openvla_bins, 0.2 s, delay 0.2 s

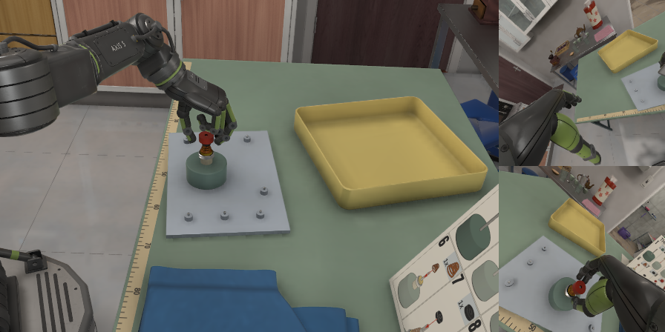R -80 -55 1036, -3 80 59, 100 -3 9, 32, tips 15 23 124, 24 71 125, 6 70 125, -10 41 65, -22 39 58. L -255 -388 1118, -4 81 59, -93 18 -32, 96, tips 15 12 123, 21 -106 124, 4 -106 125, -13 -107 122, -28 -104 102. Base. Camera 674, 4 -81 -59

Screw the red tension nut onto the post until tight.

129 127 128 128 128 128 47 128 131 128 128 125 128 128 125 128 128 128 128 128 128 128 128 128 128 128 128 128 255 128 128 128 128 128 128 128 128 128 128 128 128 128 128 128 128 128 128
